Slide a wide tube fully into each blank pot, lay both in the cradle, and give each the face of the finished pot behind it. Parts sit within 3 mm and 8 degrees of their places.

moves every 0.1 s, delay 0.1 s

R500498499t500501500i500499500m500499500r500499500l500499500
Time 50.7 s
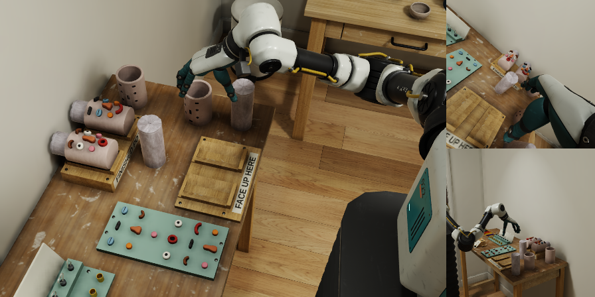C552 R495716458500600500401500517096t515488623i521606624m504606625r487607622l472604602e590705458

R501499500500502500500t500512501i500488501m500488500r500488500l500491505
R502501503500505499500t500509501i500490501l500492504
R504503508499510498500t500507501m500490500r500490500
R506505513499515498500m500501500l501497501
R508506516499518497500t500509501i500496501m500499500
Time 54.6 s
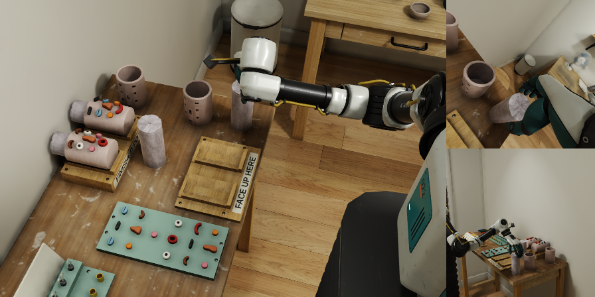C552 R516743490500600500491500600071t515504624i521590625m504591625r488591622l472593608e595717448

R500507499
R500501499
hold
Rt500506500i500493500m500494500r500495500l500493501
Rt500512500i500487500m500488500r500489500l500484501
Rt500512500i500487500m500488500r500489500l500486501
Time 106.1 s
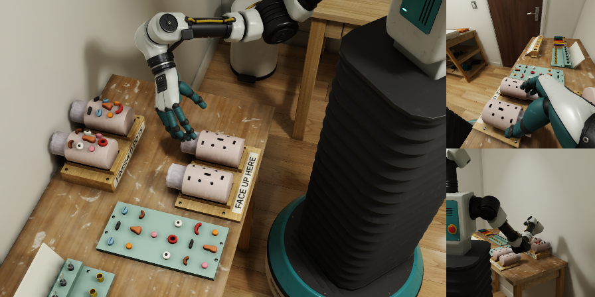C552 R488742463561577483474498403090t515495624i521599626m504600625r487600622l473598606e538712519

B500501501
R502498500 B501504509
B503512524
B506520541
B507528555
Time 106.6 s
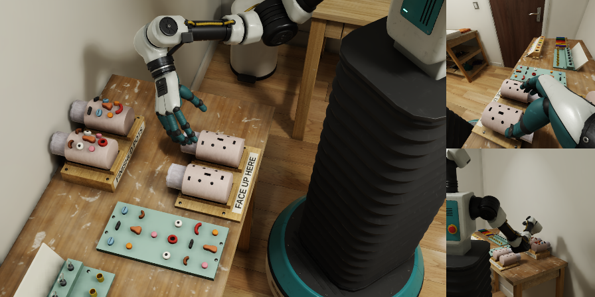C552 R489742458561577484477498403090t515495624i521599626m504600625r487600622l473598606e538712515

B508532564
B509534568
B509534568
B507531561
B506525550
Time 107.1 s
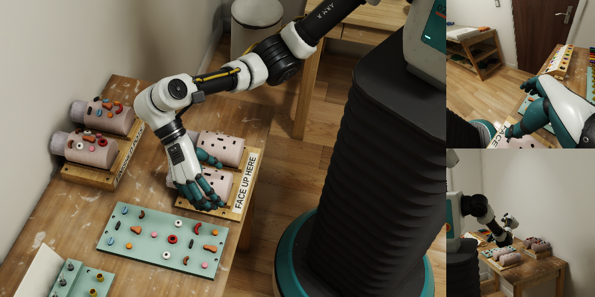C552 R503742410563577499500499400090t515495624i521599626m504600625r487600622l473598606e536712479

B504518537
B502510521
hold
hold
hold
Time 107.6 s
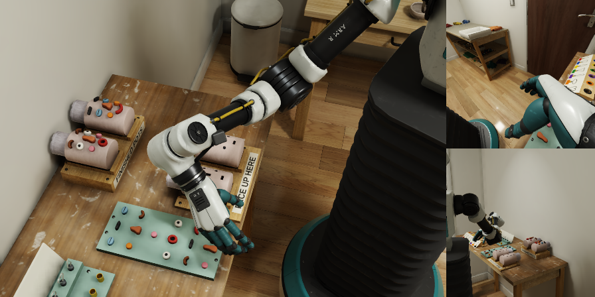C552 R514742390563578507512499401090t515495624i521599626m504600625r487600622l473598606e539712462

hold
hold
hold
hold
hold
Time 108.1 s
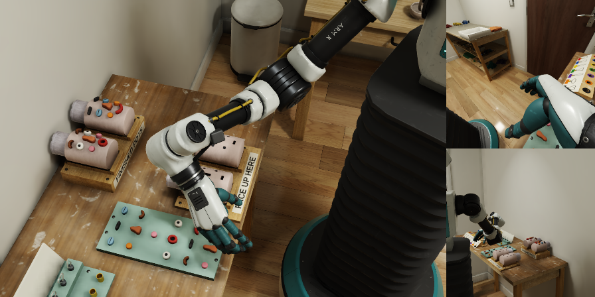C552 R513742390563577506512499401090t515495624i521599626m504600625r487600622l473598606e539712462

hold
R501498500m500499500
Rt500498500i498502500m500486498r500493500l499500500
Rt500496499i496504499m501458483r500468494l502481504
Rt500495499i495505498m502449461r501448472l505452494
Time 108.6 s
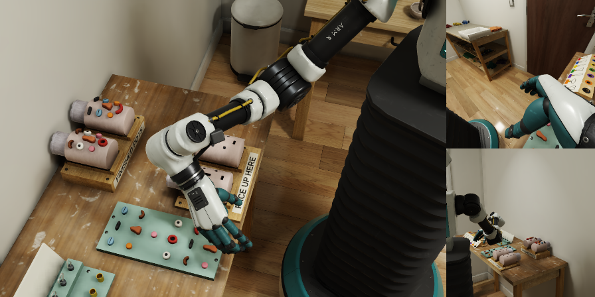C552 R513742390563577506512498401089t515494624i520600626m504595625r487598622l472597606e539712462

Rt500495499m502465456r503453449l507444467
Rm501487470r499475457l504467453
Rr501496477l500491464
Rm500499495r501500493l500502486
Rr501501496l501500498
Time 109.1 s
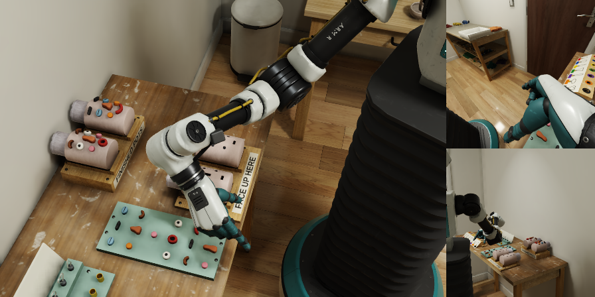C552 R513742390563577506512498401070t515488623i516603625m506544577r489540570l478538565e539712462

Rl501500498
Rt500504501i499498500r500500498l500500497
R500501500499499502500t500516501i499488501
R498504498498498504500t501516499i500489500
R494508496497496508500t500512496i500493498
R490513494496494512500t500509490i500492489
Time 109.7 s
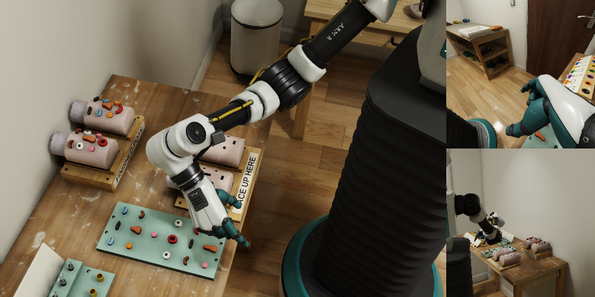C552 R512743390561579506513497401050t515502624i515591626m506543574r490540566l478539560e539712461

R488516493494492514500t501511484i501488482
R487518492494491515500t501510487i501490485
R486518493494492515500t501512492i501491492
R487518493494492515500t500510498i501490499
R487518494494492515500t501508500i501495500
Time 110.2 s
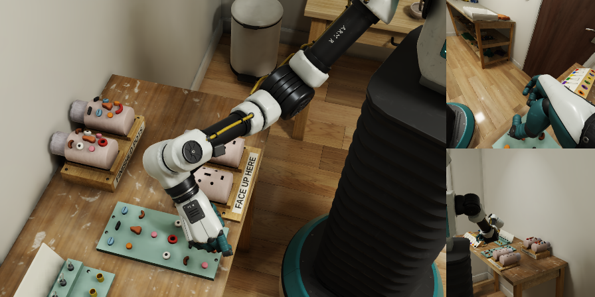C552 R505753386540592505528493404026t516518607i516576608m506543574r490540566l478539559e540710454

R487518493493492515500t500504498i501496498m500500498r500500499l501500499
R487519493493492516500t500500499i500495500m500501500r500500501l501500500
R487518494494492515500t500502500i500496501r500500501
R489519495495493513500t500501501i500496501m500500501
R492521495496495511500t500503501
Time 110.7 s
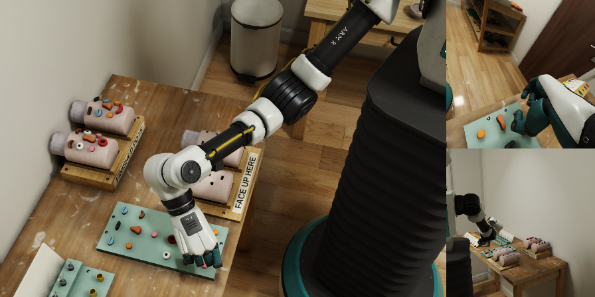C552 R496764382514599498543492410014t517526606i517566608m506544574r490540566l479539559e540709449

R496519497497497507500t501501499i501497498r500500499
R499512499t501508497i502491496m500500498r500500497l500501498
R500506500t501500500i500499500m500500501r500500499l500501500
Rt500499501i499503502m500500501r500500501l500500501
Rt500498501
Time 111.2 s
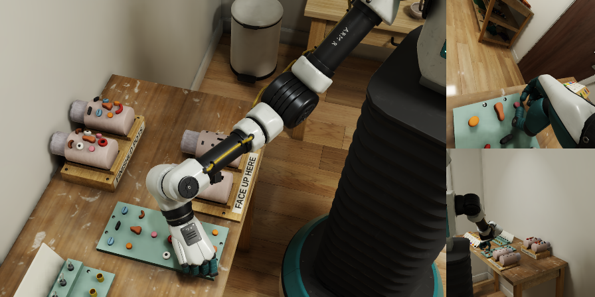C552 R493773381504600494549493413004t518532605i519559606m506543573r490540565l479540558e540707446

R502498501
hold
R502502500
R503506500
R503506500
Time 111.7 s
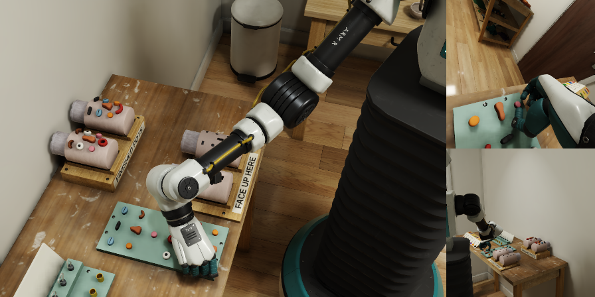C552 R493773381504600494549493413009t518530606i518564608m506543574r490540566l479539560e540707445

R502503500
R501500500
hold
R502499500t500500501
Rt499502501i500497500
Rt500504501i501495500
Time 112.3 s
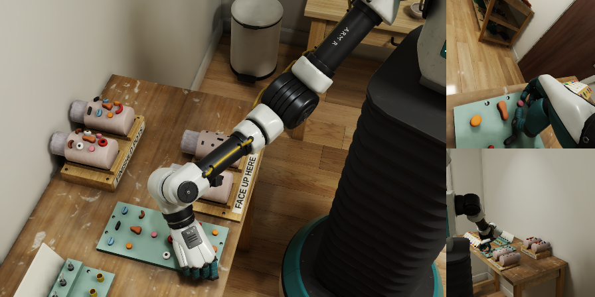C552 R493776381504600494549493413008t518530606i518564608m506543574r490540566l479539560e540706444

Ri501495500
Rt500503500i500494499
Rt500501500i500499499
Rt500499499i500498498m500500499r500500499l500500499
Rt501501499i501497498m500500497r500500497l501500497
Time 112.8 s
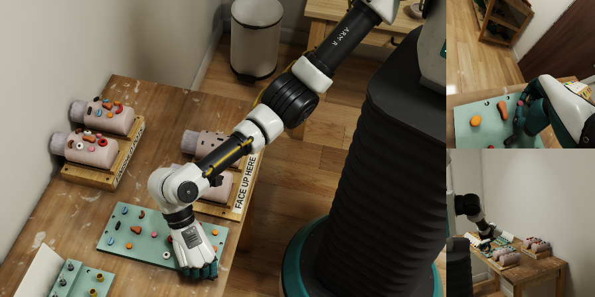C552 R493776381504600494549493413003t517533606i518560608m506543574r490540566l479539560e540706444

hold
Rt501503499i501496499m500500497r500500497l501500497
R502496501t500503499m500500497r500500497
R502492501m500500497r500500497l500500498
R501488501t500501500i500498500m500500497l500501498
